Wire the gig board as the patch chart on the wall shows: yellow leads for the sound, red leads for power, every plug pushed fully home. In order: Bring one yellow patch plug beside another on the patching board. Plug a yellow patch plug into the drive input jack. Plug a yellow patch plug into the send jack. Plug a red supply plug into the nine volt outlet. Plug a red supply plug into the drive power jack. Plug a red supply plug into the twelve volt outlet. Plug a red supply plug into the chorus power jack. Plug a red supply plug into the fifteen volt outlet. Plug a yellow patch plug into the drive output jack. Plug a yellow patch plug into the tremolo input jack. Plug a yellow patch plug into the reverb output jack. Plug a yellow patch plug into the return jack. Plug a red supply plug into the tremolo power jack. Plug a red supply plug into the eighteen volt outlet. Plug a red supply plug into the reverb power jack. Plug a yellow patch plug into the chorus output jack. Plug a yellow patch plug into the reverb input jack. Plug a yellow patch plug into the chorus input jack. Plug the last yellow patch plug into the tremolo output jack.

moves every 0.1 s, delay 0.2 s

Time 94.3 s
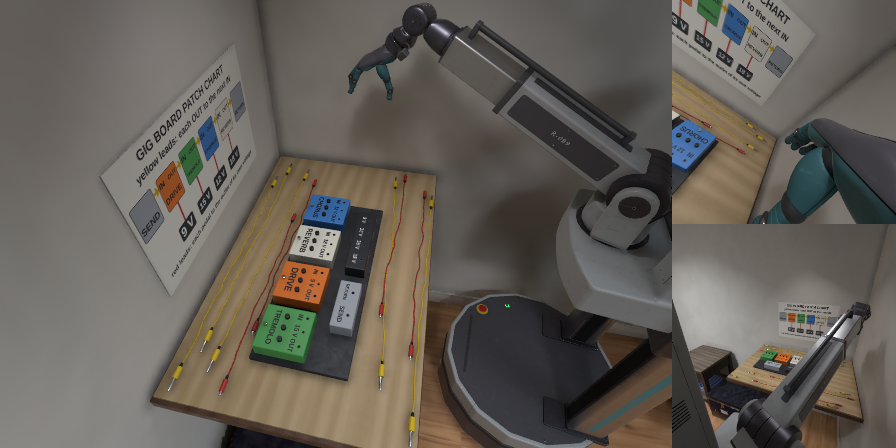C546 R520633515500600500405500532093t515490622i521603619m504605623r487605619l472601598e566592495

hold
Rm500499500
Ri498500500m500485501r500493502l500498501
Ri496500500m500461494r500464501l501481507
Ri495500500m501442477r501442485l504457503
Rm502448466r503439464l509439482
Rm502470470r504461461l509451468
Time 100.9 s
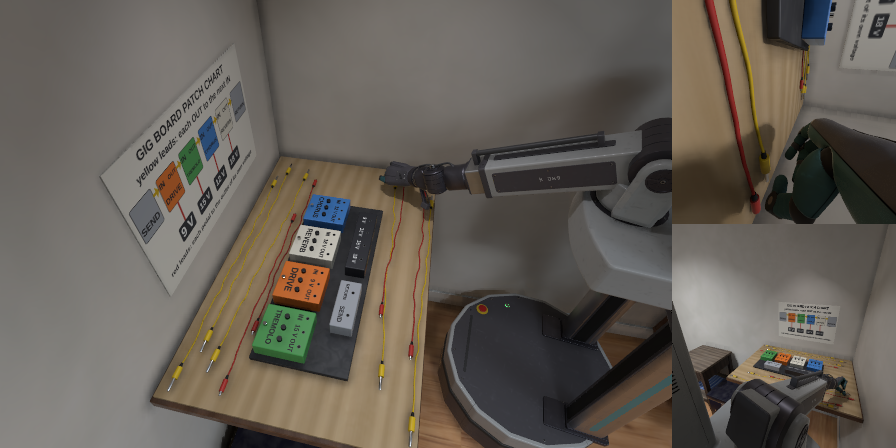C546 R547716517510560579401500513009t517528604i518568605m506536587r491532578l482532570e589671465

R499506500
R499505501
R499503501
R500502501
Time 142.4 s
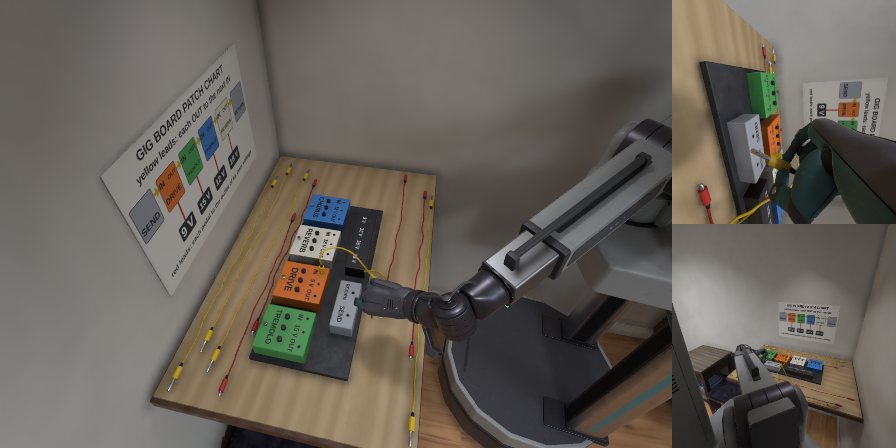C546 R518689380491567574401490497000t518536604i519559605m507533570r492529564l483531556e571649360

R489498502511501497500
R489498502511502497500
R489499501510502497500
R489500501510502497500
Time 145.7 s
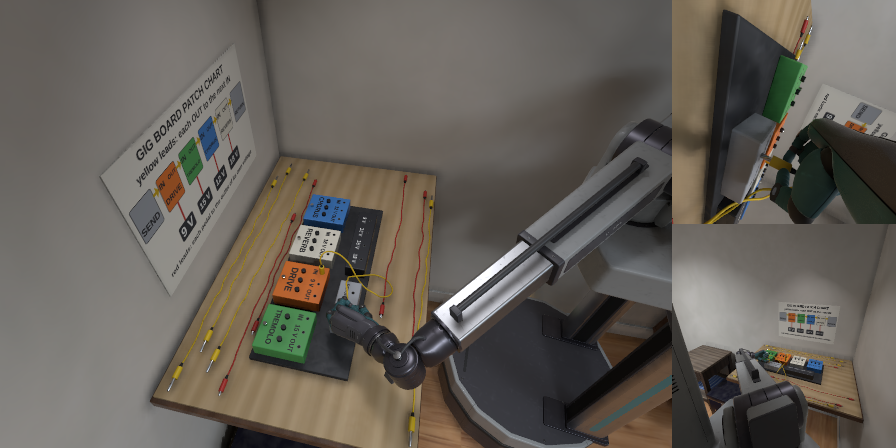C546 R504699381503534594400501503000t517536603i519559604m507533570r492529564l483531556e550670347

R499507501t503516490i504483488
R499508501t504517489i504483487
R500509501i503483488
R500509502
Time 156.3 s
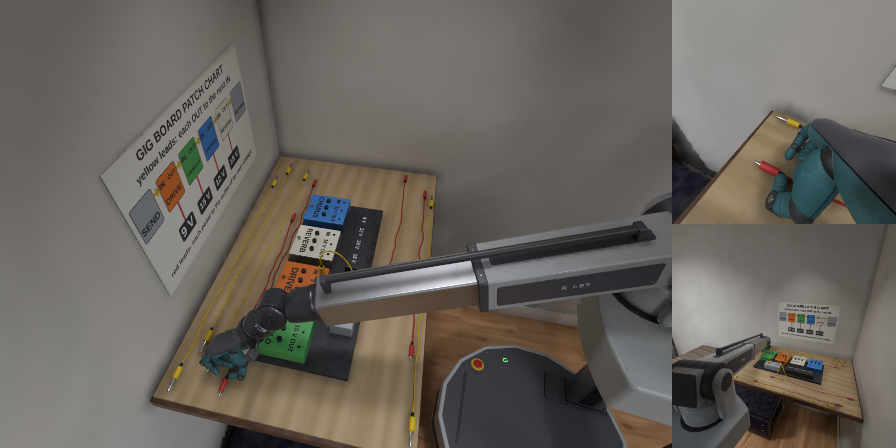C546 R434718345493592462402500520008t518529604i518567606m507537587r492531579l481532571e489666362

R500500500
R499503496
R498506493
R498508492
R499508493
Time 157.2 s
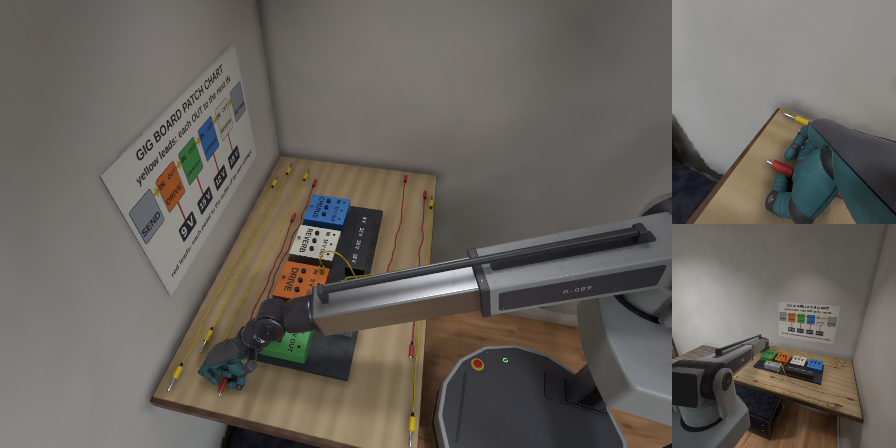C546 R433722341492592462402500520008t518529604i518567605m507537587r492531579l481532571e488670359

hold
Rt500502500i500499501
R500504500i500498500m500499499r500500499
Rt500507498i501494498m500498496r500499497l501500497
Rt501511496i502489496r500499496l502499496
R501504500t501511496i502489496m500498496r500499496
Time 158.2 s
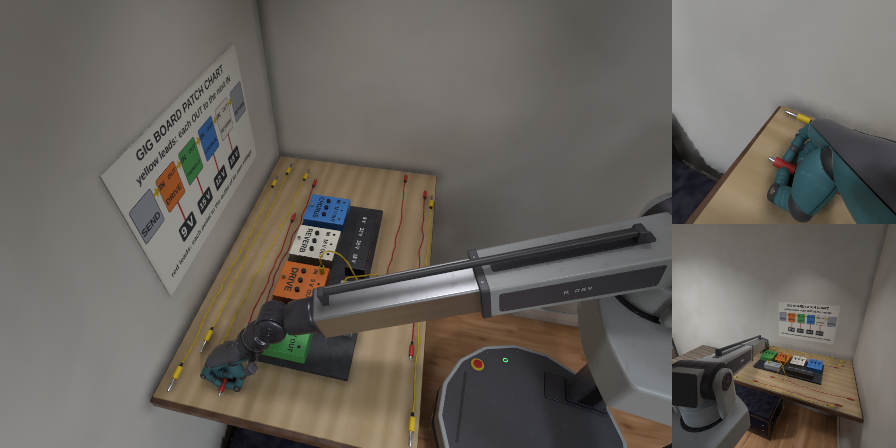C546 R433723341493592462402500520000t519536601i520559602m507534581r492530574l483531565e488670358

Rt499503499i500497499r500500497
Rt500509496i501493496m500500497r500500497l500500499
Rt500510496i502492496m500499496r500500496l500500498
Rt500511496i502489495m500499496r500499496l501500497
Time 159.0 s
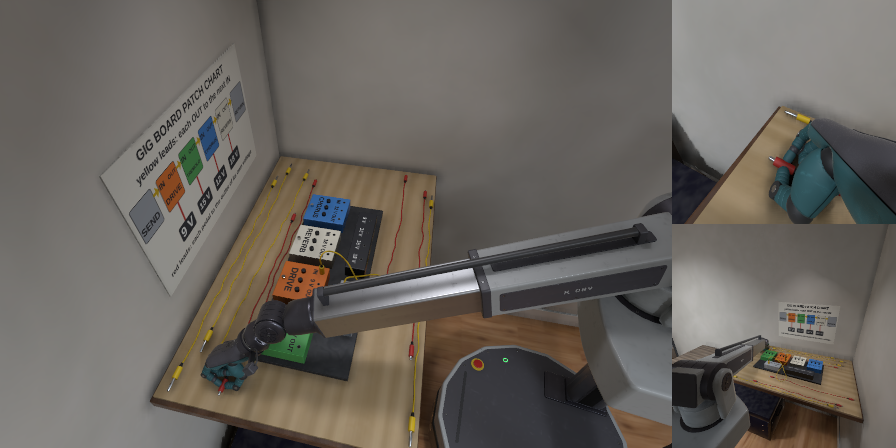C546 R433723341492592462402500520000t519537602i519558603m507532573r492528567l483531558e488670358

R499504501
R499498502500500501500i502490494m500500499r500500497l501500500
R500490504500501502500
R501477508500501503500
R503466512500502504500t500508495i501494497
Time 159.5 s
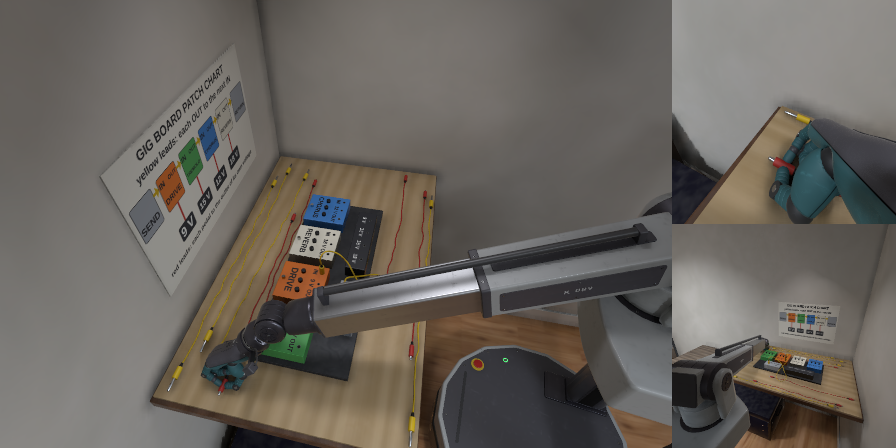C546 R433722341492592462402499520000t518538603i519558603m507533570r492528564l483531557e489669359

R504458517504503505500t500505497i501497499
R505454520508504505500
R505452522509504505500i501496498
R505453524510505505500t501507496i501494497
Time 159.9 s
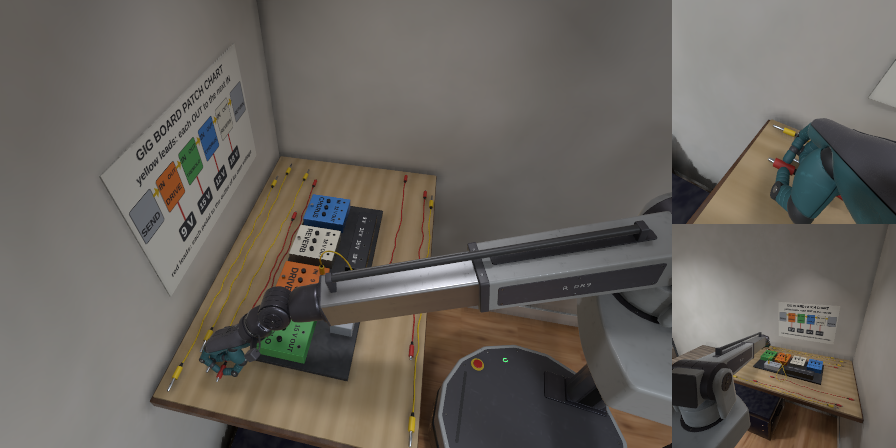C546 R434708347485593466403492523000t518538603i519559603m507533570r493528564l483531557e494656361

R506453525510506506500t501508495i501493496
R506453526510506506500t501509494i501491495
R506453527510506506500t501511493i501490494
R505454527510507507500t501512493i502490494
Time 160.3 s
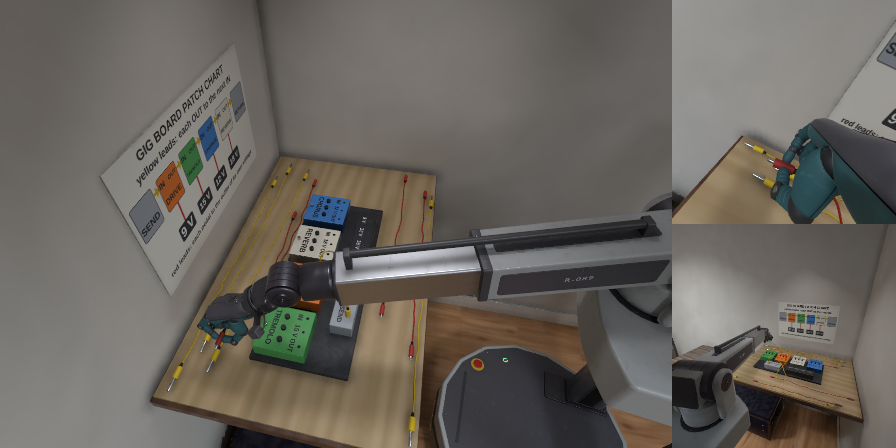C546 R436688357475595481406481528000t518538603i519558603m507533570r493528564l483531557e501640363

R506455527510507507500
R506455528510507507500t502514492i503489493
R506456530510507507500
R507456531509508508500
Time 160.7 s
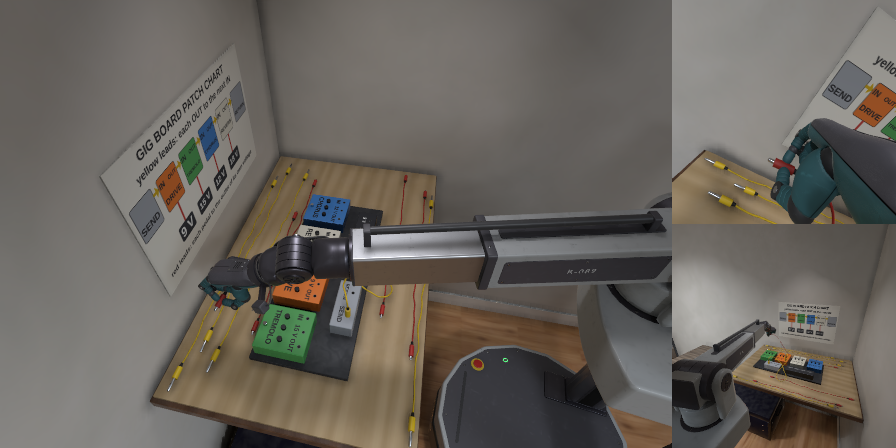C546 R438668369465594497411468533000t517538604i520558603m507533570r493528564l483531557e507627364

R507458532509508508500
R507459533510508508500
R507460535510508508500
R508462537510509508500
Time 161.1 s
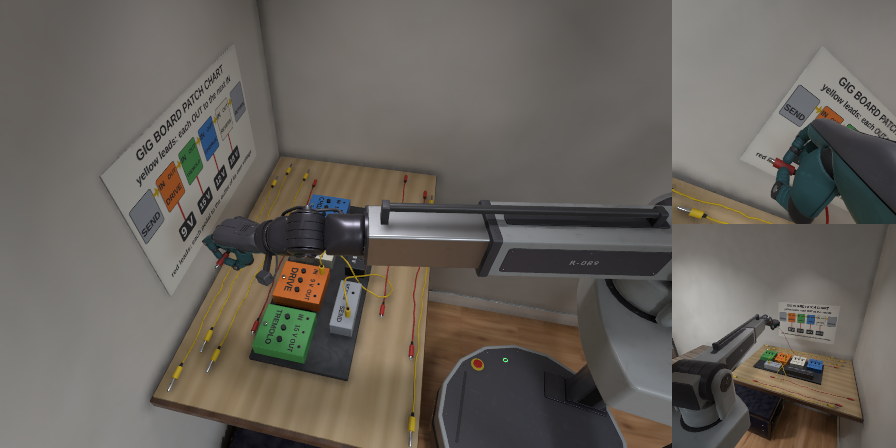C546 R440649382455588513420454537000t518538604i519558603m507533570r493528564l483531557e512617368

R508464540510509508500
R509466541509509507500
R509468542509509507500t502514490i502490494
R509470543510509507500
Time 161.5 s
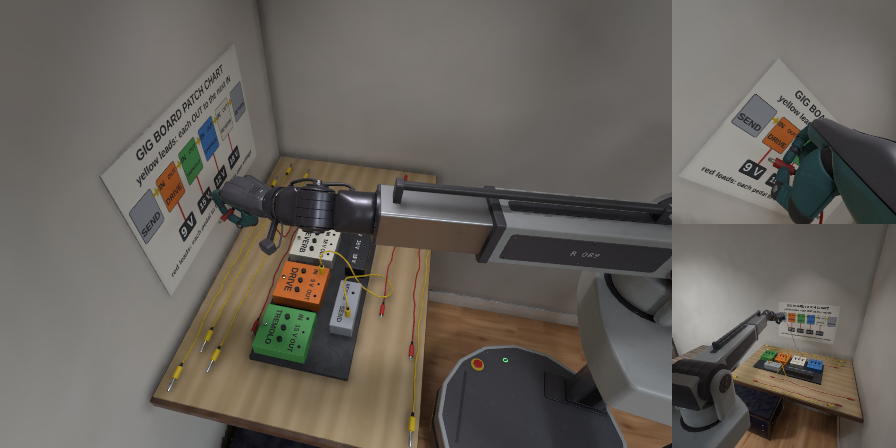C546 R443633398449580531430440539000t518538604i519558603m507533570r493528564l483531557e515610374

R509472545510510507500
R509473546510510506500
R510475547511509506500
R510478547511509505500
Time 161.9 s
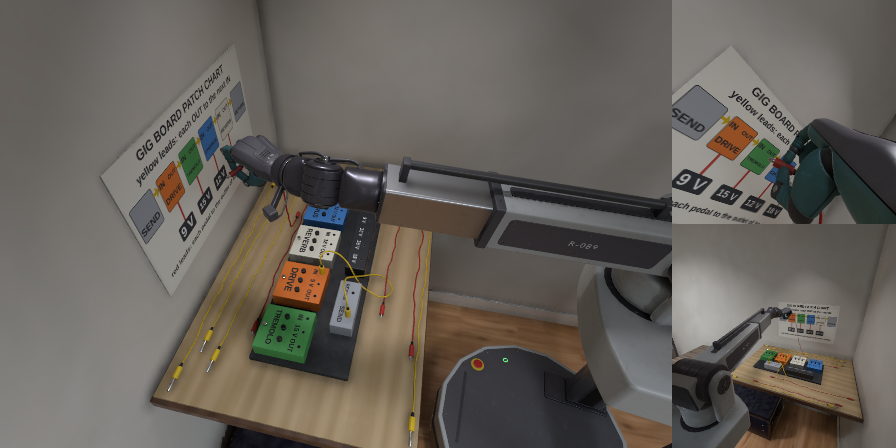C546 R447620417446570548442429539000t518538604i519558603m507533570r493528564l483531557e517606383

R510480548510509505500
R510481549510509505500
R511482550511509504500
R511483550511509504500
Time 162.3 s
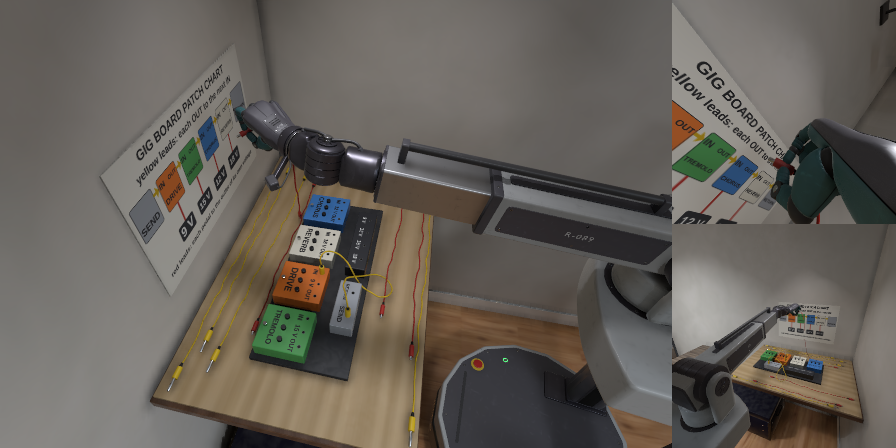C546 R451610437449558564452419534000t518538604i519558603m507533570r493528564l483531557e517605394

R510484550511508504500
R510486550511507503500
R510488547511507502500
R509489543511506502500
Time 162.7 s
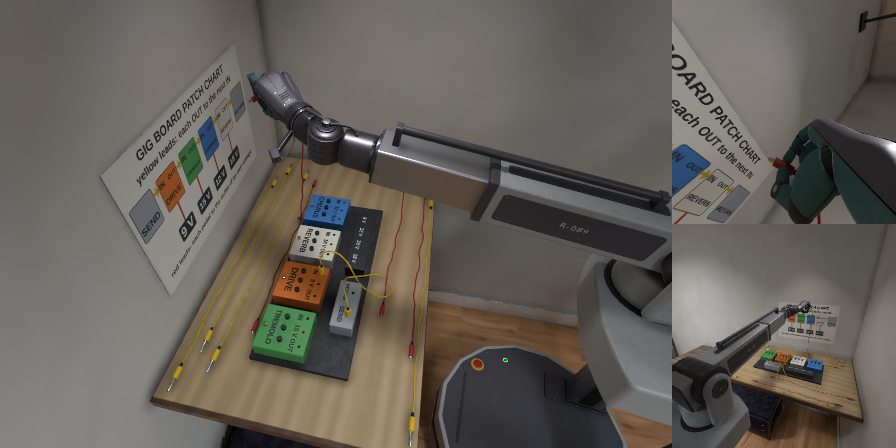C546 R456602459454544577460412526000t518538604i519558603m507533570r493528564l483531557e516606409

R508491536511505501500
R506494528510503500500t502513491i502491496
R503497516506501500500t502514489i502490495
Rt501511492i500494497
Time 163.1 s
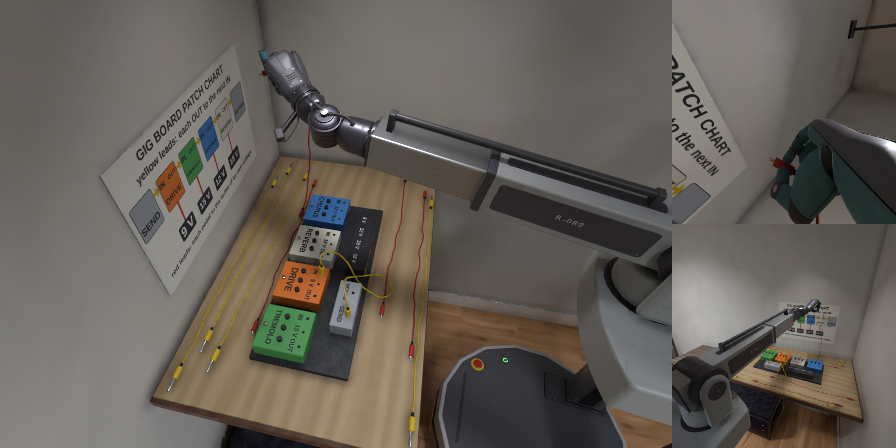C546 R459597476460531586463408515000t518538604i519558603m507533570r493528564l483531557e516608421

Rt501507495i499496499
hold
hold
Rt500507495i501495497
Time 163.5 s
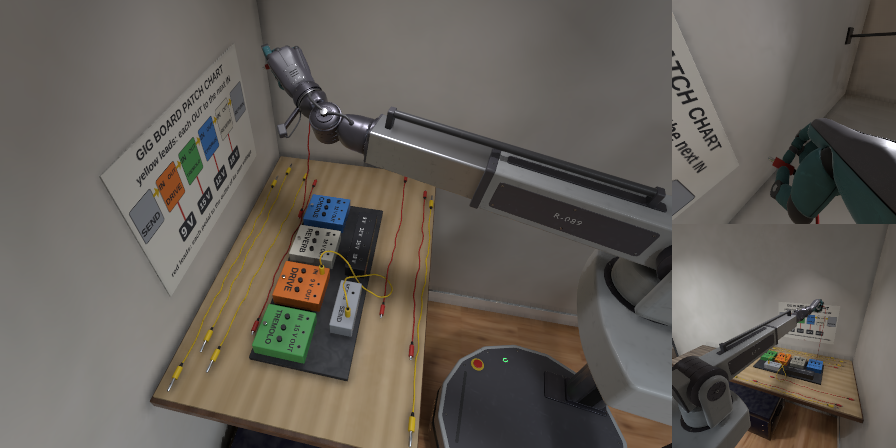C546 R460597478460527588463408512000t518538603i519559604m507533570r493528564l483531557e516609422

hold
R500498501501500500500
R500489501505500501500
R500479500509499502500
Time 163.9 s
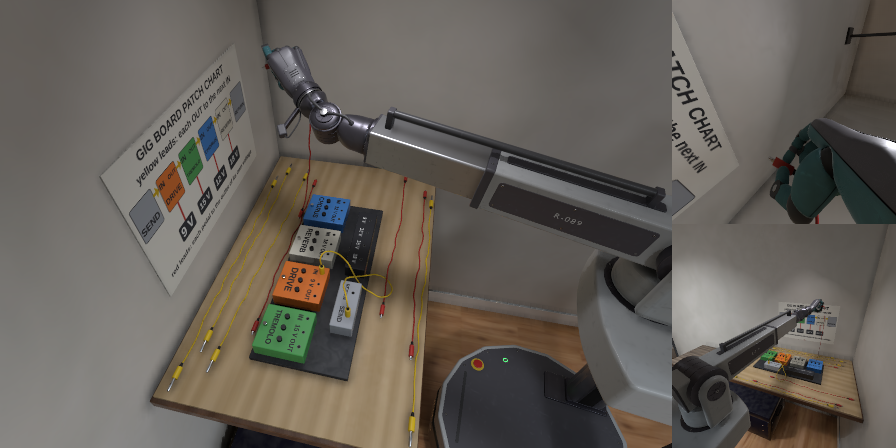C546 R460597478460527588463408512000t518538603i519559604m507533570r493528564l483531557e516609422

R500472500511499503500
R501467501512499503500
R502465505509499503500t500508495i501493497
R504464509504500504500t501510494i502492496
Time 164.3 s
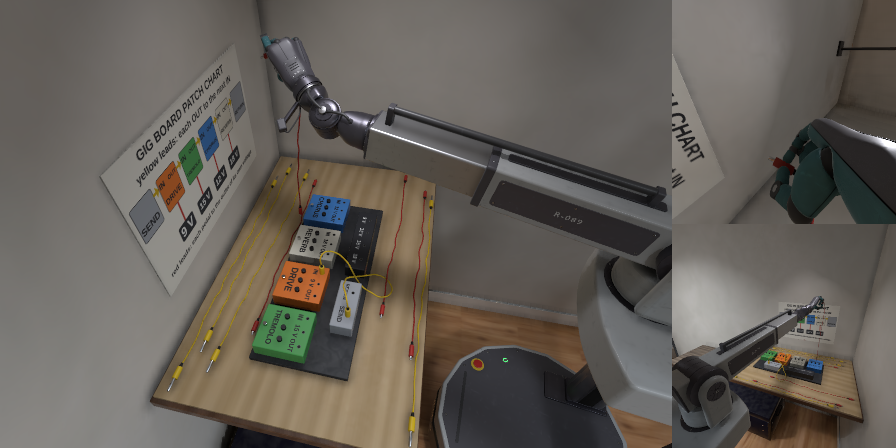C546 R460587478459515590466406500000t518538603i519559604m507533570r493528564l483531557e515606425

R508466517502502504500t500508495i501493497
R512468524502504504500t501507496i501495498
R515473530502504503500
R517476533502505503500i501494497
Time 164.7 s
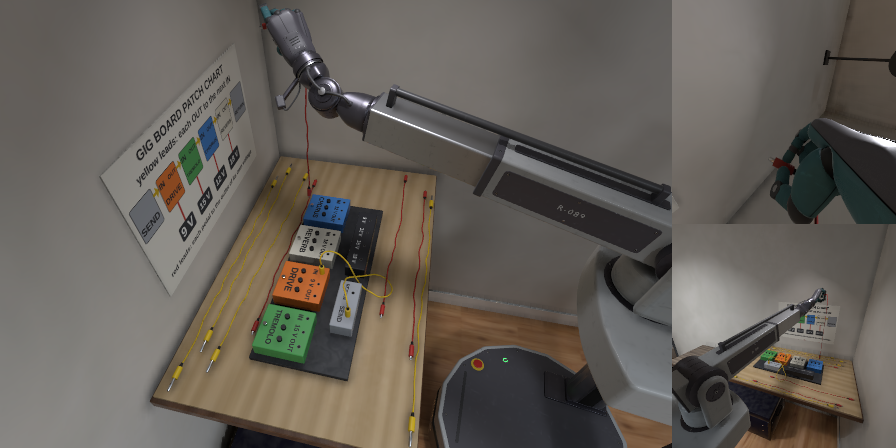C546 R462572484460507591471405494000t518538603i519559604m507533570r493528564l483531557e516596431

R518481535502505502500t500507496
R517487535501505502500
R517492535500505501500
R517497535500506500500
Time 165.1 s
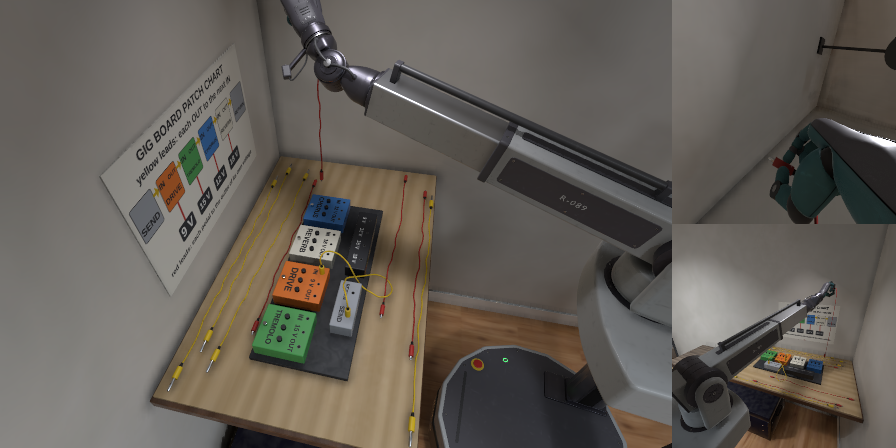C546 R470563498466503594474404494000t518538603i519559604m507533570r493528564l483531557e518590442

R517502535500506500500
R517507535500505499500
R517512535499505498500
R517518535498505498500
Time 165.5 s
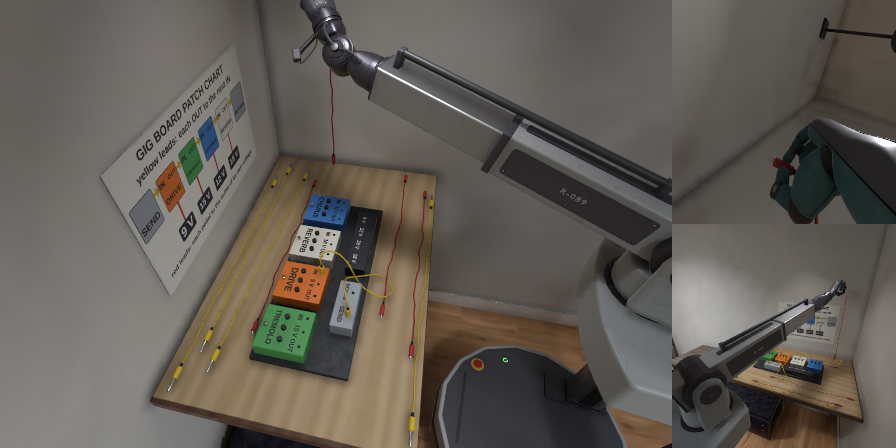C546 R477562513473503596474404496000t518538603i519559604m507533570r493528564l483531557e521591453

R515525531498507496500
R512529526497509494500
R509532519497509493500t500508495
R507535511496508493500t501509495i502492496
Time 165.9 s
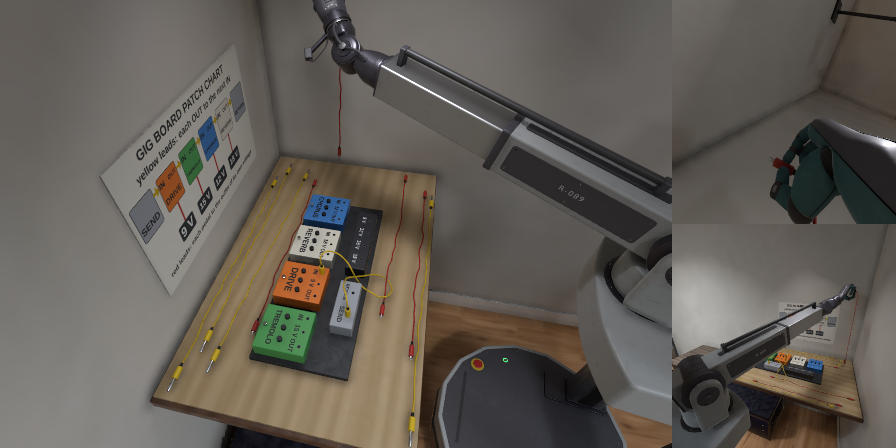C546 R484571526482506598469405500000t518538603i519559604m507533570r493528564l483531557e524597462

R509534496496507493500t501510494i502491495
R512532483497506493500t501512493i502490494
R516533476497506492500t501513491i502489493
R519536475496505491500t501514491i502489493
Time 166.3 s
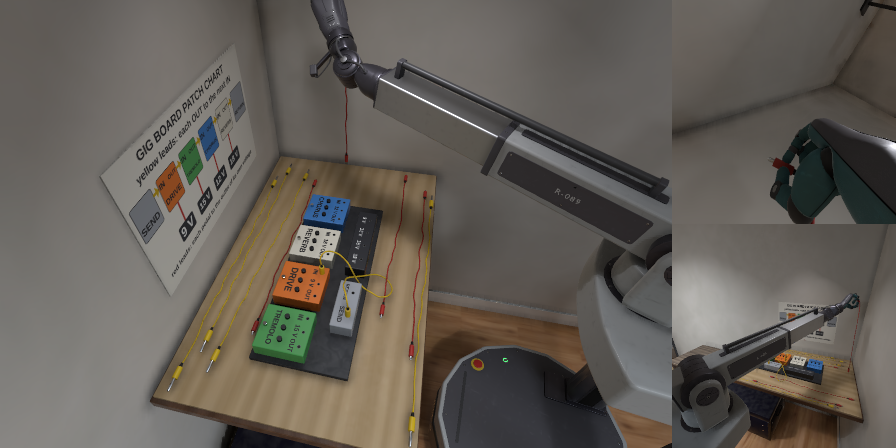C546 R489585529494512599460409509000t518538604i519558604m507533570r493528564l483531557e526606459

R521539476495505491500
R521539477495506491500t502514490
R521540478495506491500t504515489
R522540479495505490500
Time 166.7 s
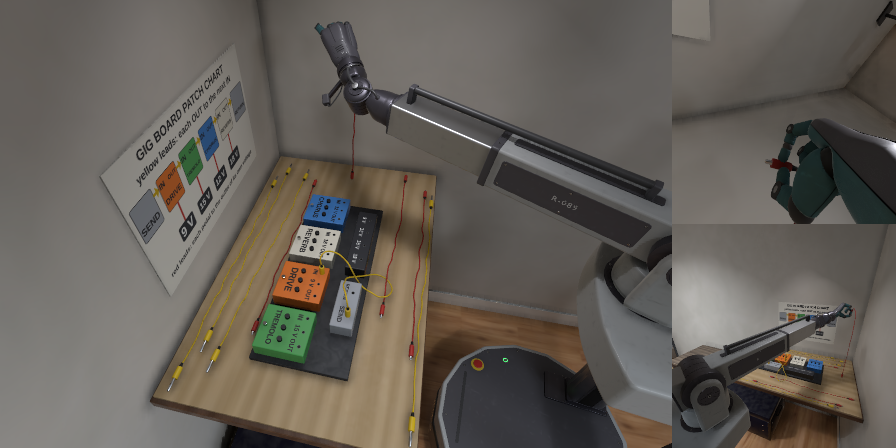C546 R498601518503517599450415516000t516538604i526556603m507533570r493528564l483531557e534616448

R523540479494505490500
R523539479494505490500
R522540479494505489500
R522540480494505488500t506515488i495490494
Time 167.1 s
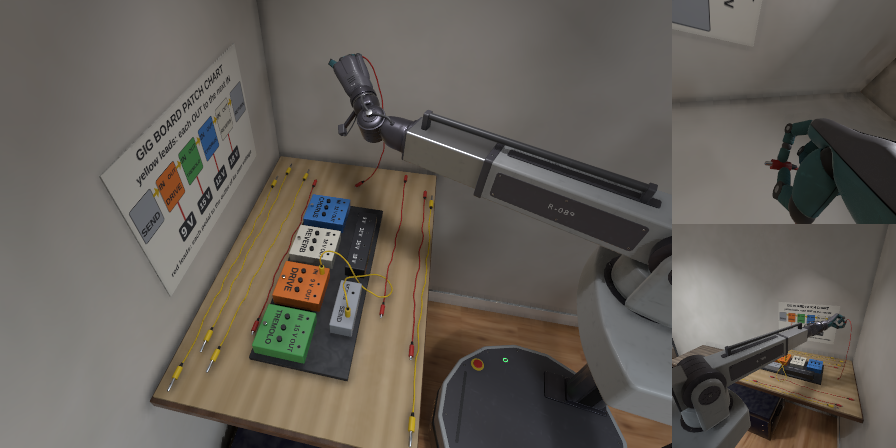C546 R508618509512522597440424525000t516539605i527556603m507533570r493528564l483531557e542625437

R521540479494504488500
R519540477494504488500
R517540475494503488500i500490495
R514541474494502487500
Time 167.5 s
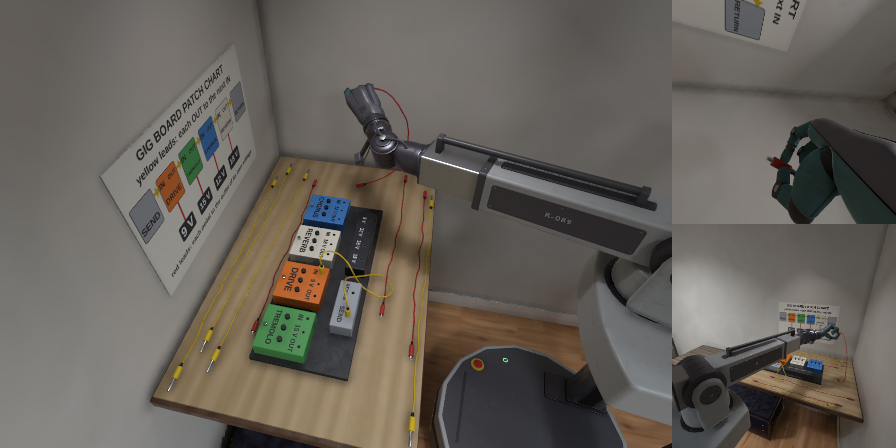C546 R518635499522526594430438534000t519539605i520558604m507533570r493528564l483531557e549634428

R512541473493501487500i502491495
R508540472493501486500
R505540471494500486500
R502541470494500486500
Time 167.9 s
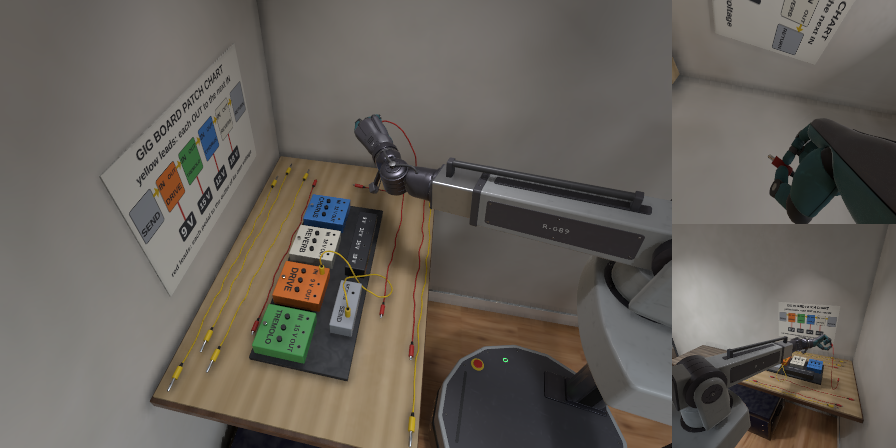C546 R524652488529529591420455540000t520539604i519558604m507533570r493528564l483531557e554643417

R499541470494499486500
R496541470493498485500
R495541471494498485500
R494541473494498486500
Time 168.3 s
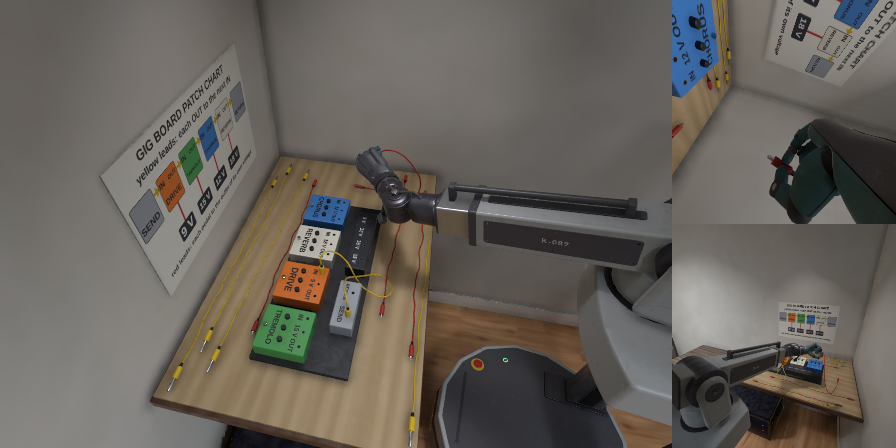C546 R525669475534528590412475541000t520539604i520558604m507533570r493528564l483531557e555652407

R493540477495497489500
R494538483496497492500
R497532490497498494500
R498525494497499496500
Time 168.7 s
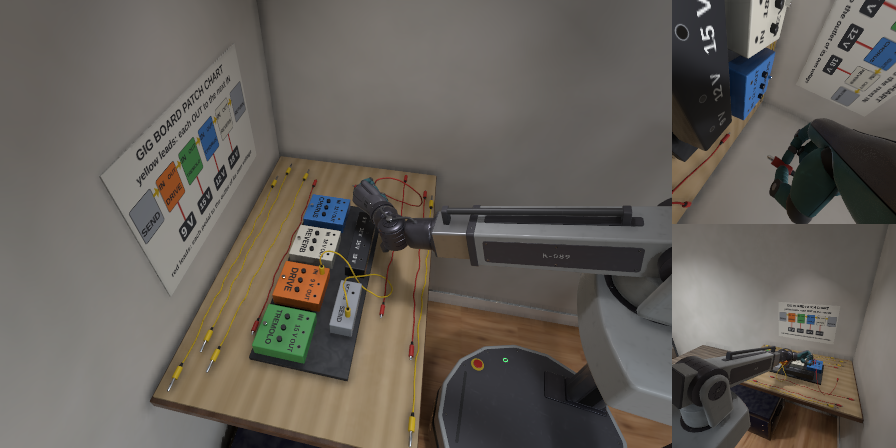C546 R523686464536527589408495538000t520539604i520558604m507533570r493528564l483531557e552662400

R499519498
R499515500498500498500t502513489i501493496
R499508500t501509494i500495498
Rt500507495i500496498
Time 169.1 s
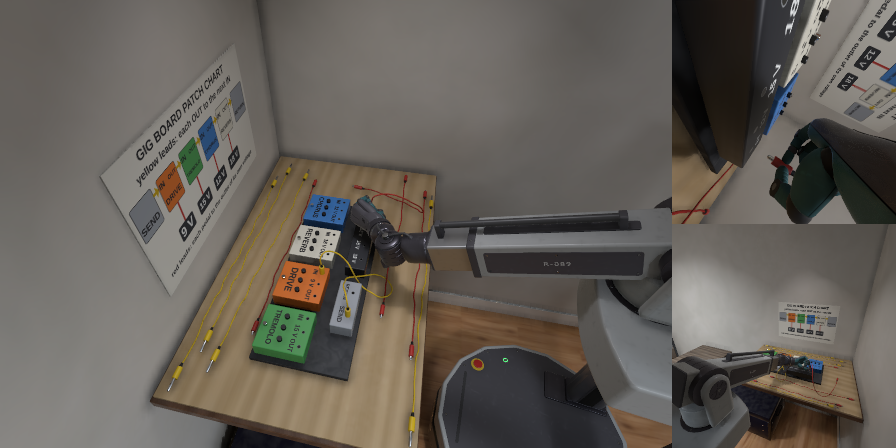C546 R523696461536528589407500537000t520539604i520558604m507533570r493528564l483531557e551668399

R500500501
Ri500496498
hold
hold
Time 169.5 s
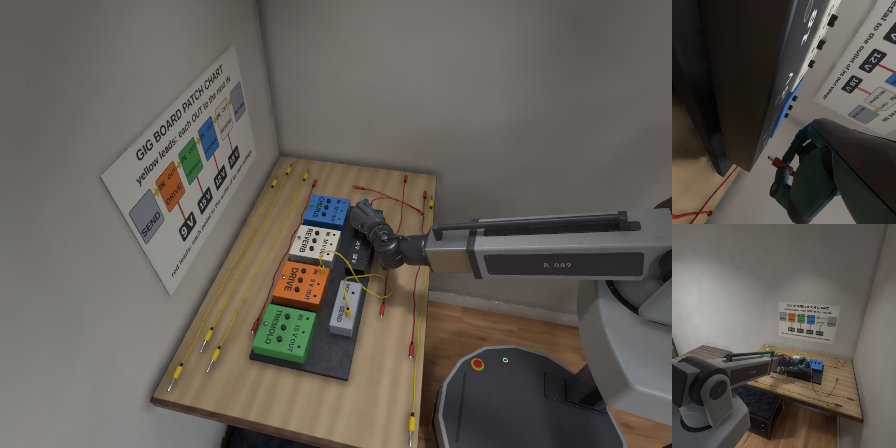C546 R522698461536528589407502537000t519538604i519558604m507533570r493528564l483531557e551669399

hold
hold
hold
hold
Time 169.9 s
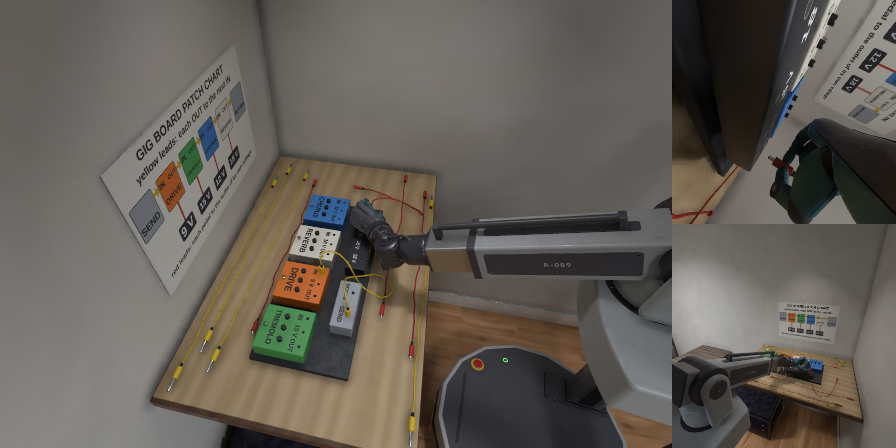C546 R522698461536528589407502537000t519538604i519558604m507533570r493528564l483531557e551669399

R496499495500499500500
R494498491499498500500
R494498492493501501500
R495499496486505503500
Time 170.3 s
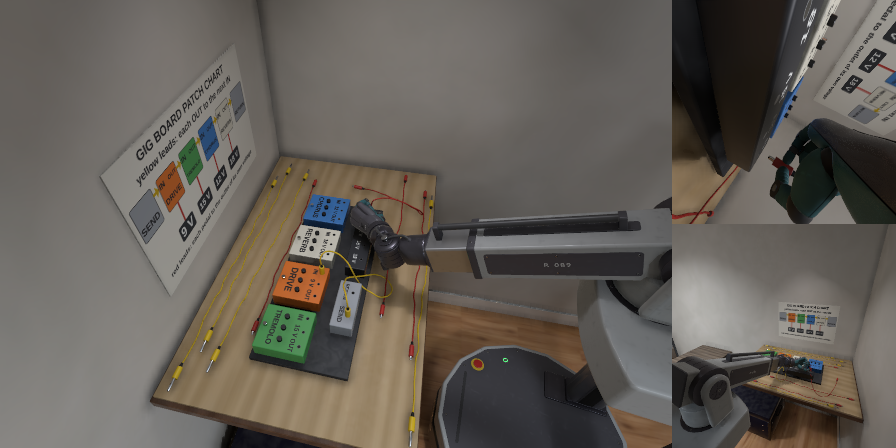C546 R522697460535528589407502536000t519538604i519558604m507533570r493528564l483531557e551668397

R496499498482507503500t501508494
R497498499481506503500
R498498500481505504500t501510493i501494497
R498499500481505504500t501511492i501493497
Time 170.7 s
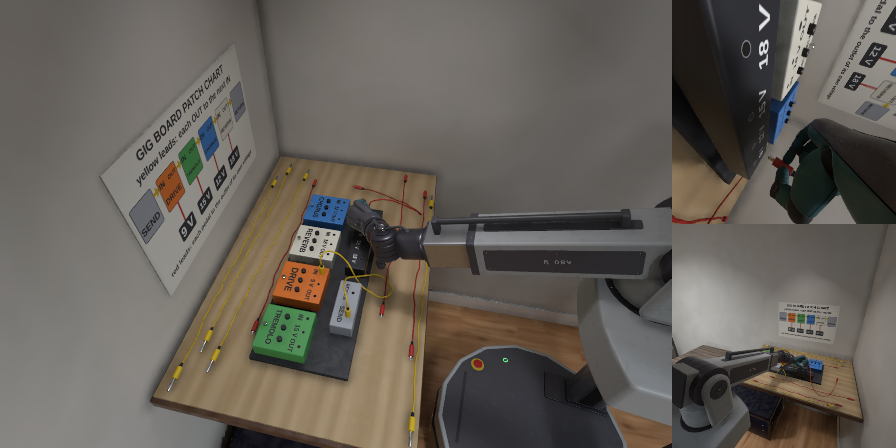C546 R520697457540546579409506542000t519538604i519558604m507533570r493528564l483531557e547659400

R498500500481505505500t501512491i502492496
R498500500481504505500t501513490i502491495
R499500501480503506500t502514489i502490494
R499500501480502506500
